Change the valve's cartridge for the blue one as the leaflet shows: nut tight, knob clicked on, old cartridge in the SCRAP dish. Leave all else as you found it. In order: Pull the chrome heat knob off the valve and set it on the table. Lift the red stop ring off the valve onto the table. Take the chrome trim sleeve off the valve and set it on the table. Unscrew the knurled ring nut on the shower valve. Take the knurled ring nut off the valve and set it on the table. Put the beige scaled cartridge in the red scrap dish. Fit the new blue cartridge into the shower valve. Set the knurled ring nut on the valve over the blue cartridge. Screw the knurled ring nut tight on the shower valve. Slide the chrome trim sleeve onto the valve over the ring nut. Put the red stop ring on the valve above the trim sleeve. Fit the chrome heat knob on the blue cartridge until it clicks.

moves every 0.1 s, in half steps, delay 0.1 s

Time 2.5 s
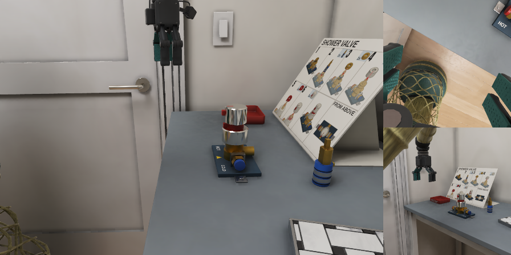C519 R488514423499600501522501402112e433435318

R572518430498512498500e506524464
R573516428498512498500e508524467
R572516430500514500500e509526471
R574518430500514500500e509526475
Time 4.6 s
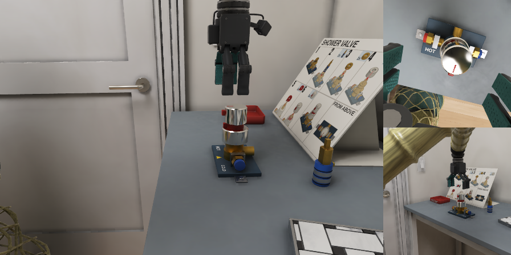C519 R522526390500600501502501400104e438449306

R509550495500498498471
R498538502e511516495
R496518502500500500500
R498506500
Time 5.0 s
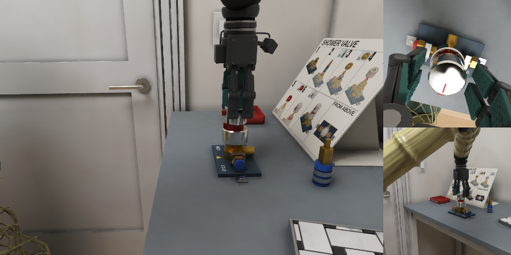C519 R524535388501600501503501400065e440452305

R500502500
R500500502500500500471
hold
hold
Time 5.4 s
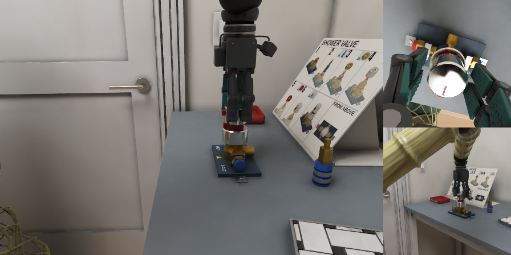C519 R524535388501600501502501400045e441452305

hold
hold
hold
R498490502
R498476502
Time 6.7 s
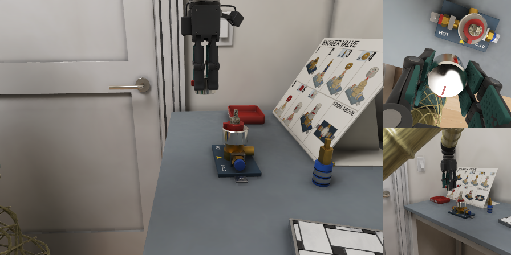C519 R503522398502600501502500400044e431443304

R449586524e512512501
R474604513e524520505
R491612505e531528508
R498608502e533530510
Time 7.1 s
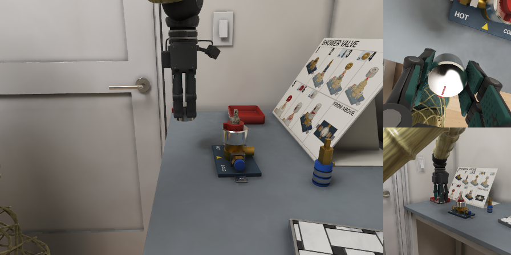C519 R496543402501600501502500400044e436446305

R498588500e529526507
R498562500e521518506
R498536500
R500520500
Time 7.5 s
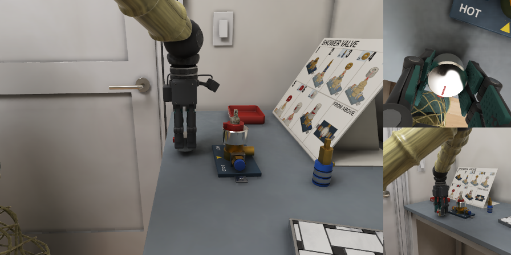C519 R495558402500600501502501400044e441450307

R500508500
R500504502500500500520
R500502502
hold
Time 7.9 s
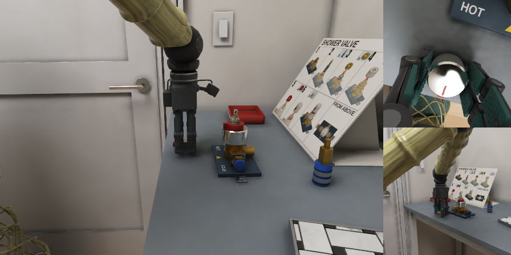C519 R496560402501600501502501400065e441451308

R498500500
hold
hold
hold
R500462500
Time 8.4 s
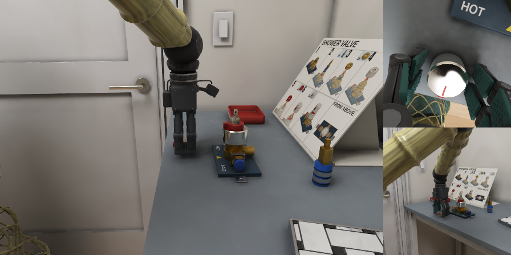C519 R495560402501600501502501400065e441451308

R500424500e473480487
R500402500e470478484
R504402498500500500497e471478487
R521406492500500500497e477480491
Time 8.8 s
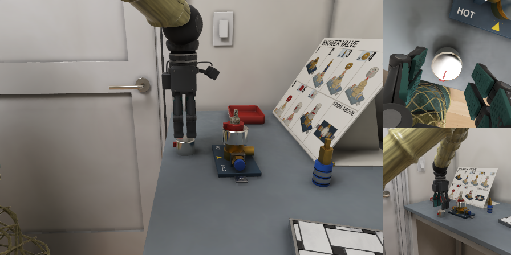C519 R496544402501600501502501400065e435446304

R538416484498500500496e485488494
R559438473e498500500
R577462464500500500497e510510501
R587486460e520516504
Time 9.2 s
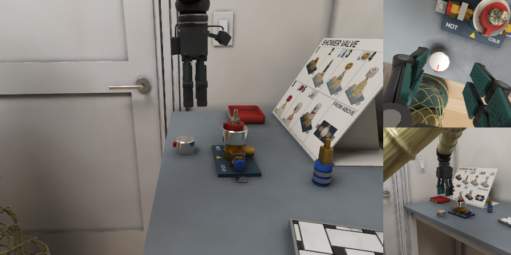C519 R505528397501600501503501400058e434446303

R585504459e527522509
R570536470e529526509
R547560479e529528507
R523560489e522524502
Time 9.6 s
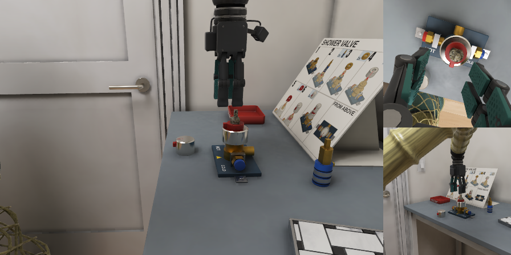C519 R522531389500600501503501400057e440451305

R507544495500500500497
R498528500
R498516502
R500508502
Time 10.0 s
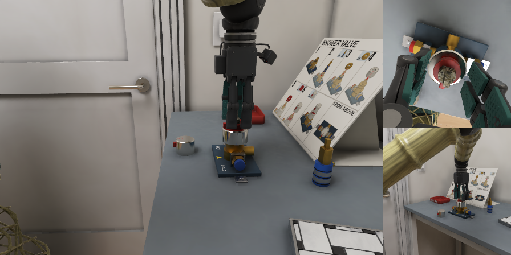C519 R524540388500600501503501400054e442453305

hold
hold
R498498502500500498472
hold
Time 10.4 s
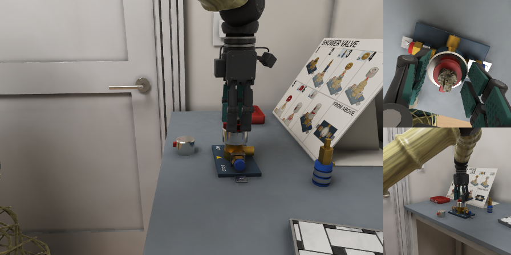C519 R524541388500600501503501400054e442453305

hold
hold
hold
hold
R500480502
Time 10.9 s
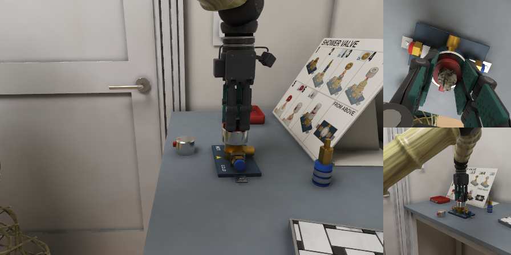C519 R524541388501600501503501400034e442453305

R500458502
R498436502e488484501
R494428499498500500500e484482498
R471432487e470482481
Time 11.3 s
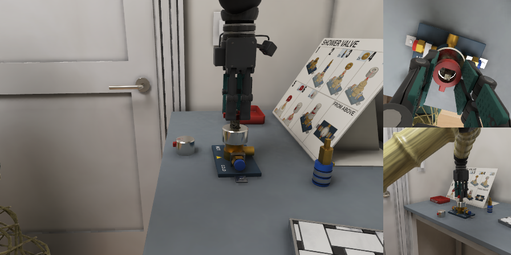C519 R524531388501600501502501400034e439450305

R442446477e456486459
R417470466e447496438
R406500461e448508428
R411536464e458522429
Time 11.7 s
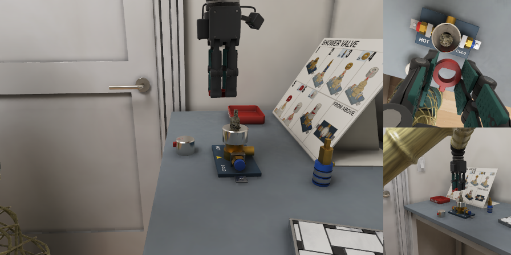C519 R510522383502600501502501400034e428449292

R425562469e473530441
R450588480e492534461
R475602491e512534481
R490610497e525532497
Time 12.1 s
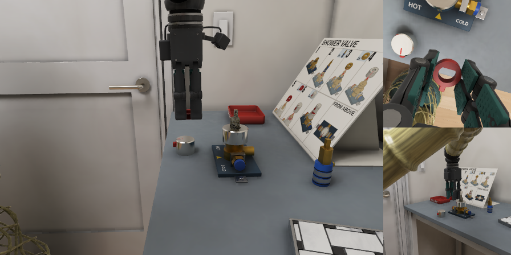C519 R496537377501600501503501400034e426456283

R498604500e526528501
R498584500e524524503
R498562502e518518502
R498536502
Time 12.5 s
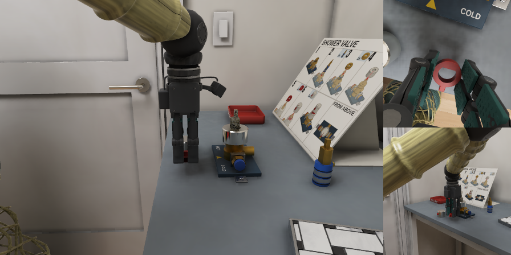C519 R496558377501600500502500400034e431461284

R500518502
R498508500
R498506500500500500520
hold
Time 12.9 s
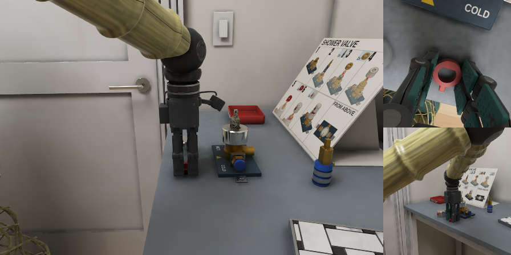C519 R496562377501600501503501400035e432462284

hold
R500498502
hold
hold
hold
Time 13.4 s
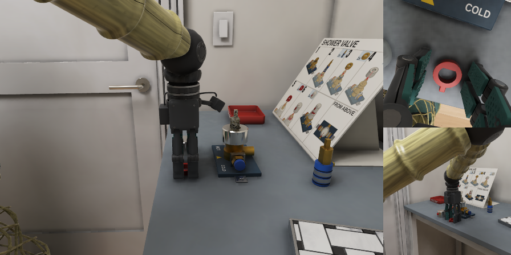C519 R496562377501600501503501400054e432462284

R500478500
R500450500500502500508
R498418502500514500500e475478493
R500398502500524500513e470468499
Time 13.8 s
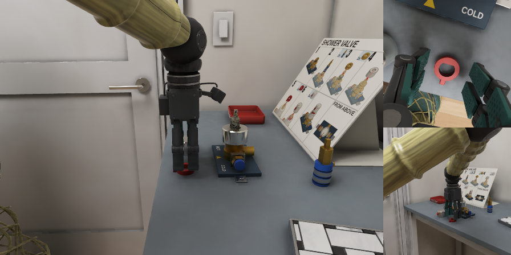C519 R496552377501600501498501400062e428459283

R511392505500532500500e473456511
R525396513500534500504e483450528
R550416524500536502500e504452551
R575442533500538502500e526458571
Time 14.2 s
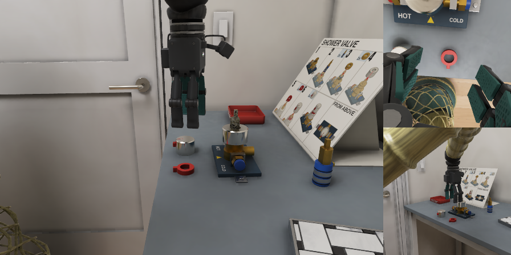C519 R502530379501600502473502404075e425449289

R592476539498536500500e545470584
R596506541500534500500e555486585
R577546533500534500500e552502570
R550578520500534498500e543512549
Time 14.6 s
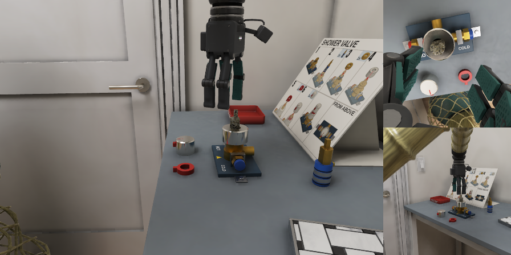C519 R521531387500600501449500414075e436445307

R525586509500522498500e532518524
R508576503e523520507
R498552500
R498526500
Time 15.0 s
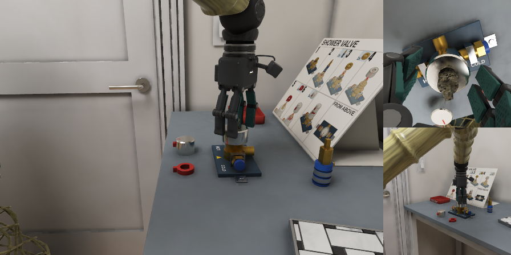C519 R524547388500600501440500420075e441449310

hold
R498502502
R498500502500500498471
hold
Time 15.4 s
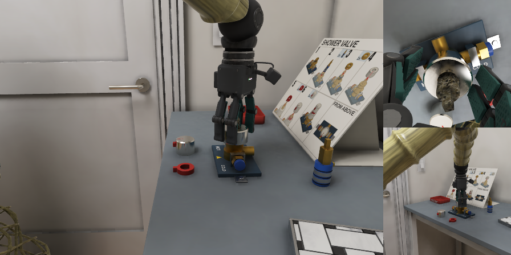C519 R524548388501600501441501420072e442449310

hold
hold
R500500500
hold
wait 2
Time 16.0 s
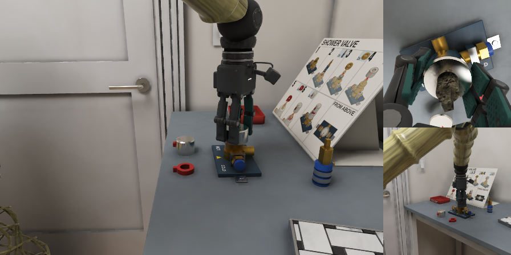C519 R524548388501600501441501420056e441449310

R500474500
R500448500
R500424500e480482496
R498416504500502500500e480480498
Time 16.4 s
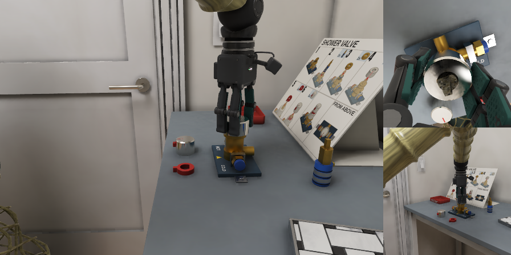C519 R524538388501600501441502420056e439446310

R490420519500522502500e478466516
R479428540500542502500e478452538
R466456569498548500500e482450556
R458482588498548500500e486452569
